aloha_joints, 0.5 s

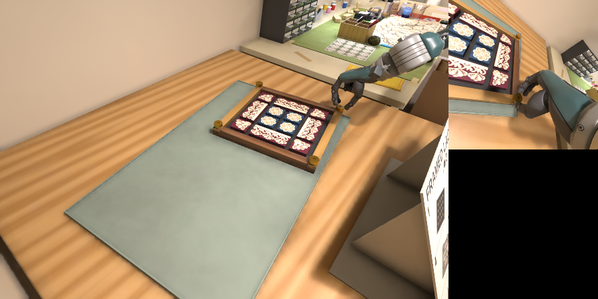R joints 68 69 -88 130 33 -77 87, 467 -229 61, 3 -2 -100, 95 -30 4, 20, tips 15 30 124, 24 63 125, 7 65 125, -10 43 56, -22 42 51. Torso joints 609. Base. Camera 364 608 522, 40 -63 -66, -83 -56 3
[1.189, 1.204, -1.528, 2.270, 0.568, -1.351, 1.519, 0.21, 0.015, 0.030, 0.124, 0.024, 0.063, 0.125, 0.007, 0.065, 0.125, -0.010, 0.043, 0.056, -0.022, 0.042, 0.051, 0.609, 0.000, 0.000, 0.000]

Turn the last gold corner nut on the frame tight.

[1.319, 1.383, -1.641, 2.118, 1.128, -0.674, 0.360, 0.32, 0.015, 0.024, 0.124, 0.024, 0.069, 0.125, 0.007, 0.070, 0.125, -0.010, 0.041, 0.062, -0.021, 0.040, 0.055, 0.609, 0.000, 0.000, 0.001]
